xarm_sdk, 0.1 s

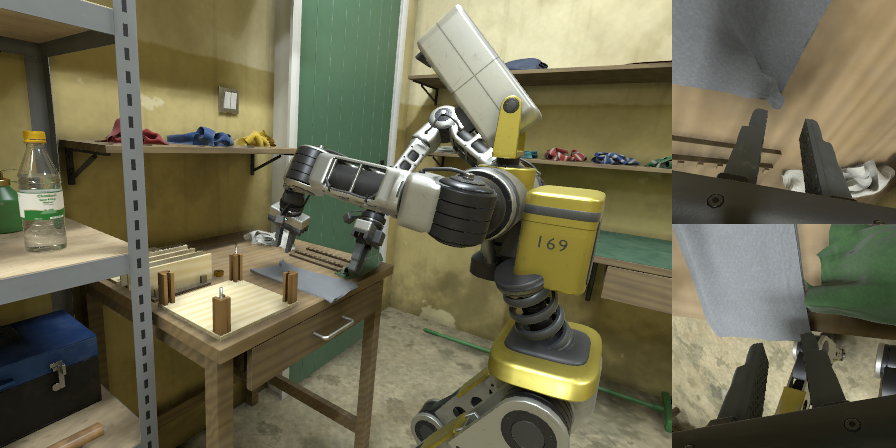R 386 -32 848, 2 48 -88, 13 -87 -47, 28. L 626 -2 864, 34 -14 -93, 93 20 31, 28. Base. Camera -130 791 1182, 57 -79 -22, -80 -59 6
right.set_servo_cartesian([386.2, -32.5, 847.8, -151.6, -4.5, 6.0])
right.set_gripper_position(216)
left.set_servo_cartesian([626.0, -2.4, 864.4, 161.6, 11.3, 98.4])
left.set_gripper_position(215)
base.move(0.0, 0.0, 0.0)

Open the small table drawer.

right.set_servo_cartesian([380.0, -33.3, 857.2, -153.8, -8.9, 11.6])
left.set_servo_cartesian([622.3, 4.5, 878.1, 162.5, 10.7, 98.5])
base.move(0.3, 0.0, 0.0)
